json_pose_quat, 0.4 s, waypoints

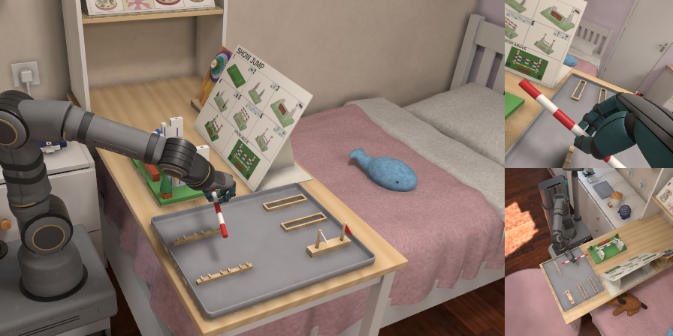R 408 -109 111, 7 40 -92, 98 -20 -1, 7, tips 13 30 104, 20 50 105, 5 49 106. Base. Camera -56 -993 796, 46 73 -52, 87 -49 7
{"arm": {"position": [0.408, -0.109, 0.111], "rotation": [0.134, -0.758, -0.619, -0.156], "gripper": 0.007, "thumb": [0.013, 0.030, 0.104], "index": [0.020, 0.050, 0.105], "middle": [0.005, 0.049, 0.106]}, "base": [0.000, 0.000, 0.000]}

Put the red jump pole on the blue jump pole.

{"arm": {"position": [0.456, 0.038, 0.159], "rotation": [0.227, -0.772, -0.574, -0.149], "gripper": 0.000, "thumb": [0.014, 0.040, 0.100], "index": [0.019, 0.045, 0.103], "middle": [0.005, 0.043, 0.103]}}
